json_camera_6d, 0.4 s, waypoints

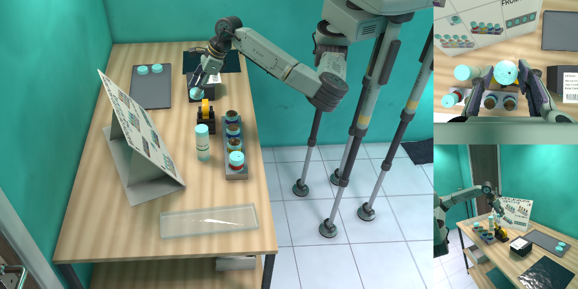R -68 -195 1366, -43 68 59, -12 -69 71, 49. Base. Camera 1031, -2 -71 -70
{"arm": {"position": [-0.068, -0.195, 1.366], "rotation": [-0.894, -0.234, -0.382, -0.123, -0.692, 0.711], "gripper": 0.049}, "base": [0.000, 0.000, 0.000]}

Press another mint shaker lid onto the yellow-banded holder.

{"arm": {"position": [-0.008, -0.146, 1.301], "rotation": [-0.896, -0.223, -0.385, -0.132, -0.692, 0.709], "gripper": 0.039}, "base": [-0.001, 0.000, 0.000]}
